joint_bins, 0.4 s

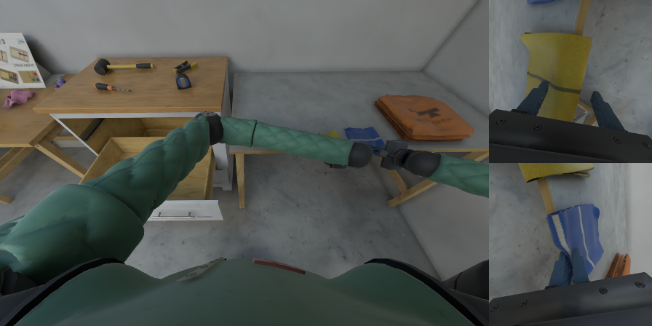R joints 74 97 -103 124 13 -24 -14, 620 -584 819, 82 6 -57, 57 1 82, 8. L joints 71 -8 -96 96 29 -96 13, 611 -383 803, 66 -6 -74, -75 0 -67, 72. Torso joints 618. Base. Head 0 53. Camera 133 -9 1369, 60 1 -80, 0 -100 -1

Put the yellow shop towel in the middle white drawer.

128 128 127 128 127 128 129 10 135 123 103 126 87 123 145 121 129 128 128 128 128 128
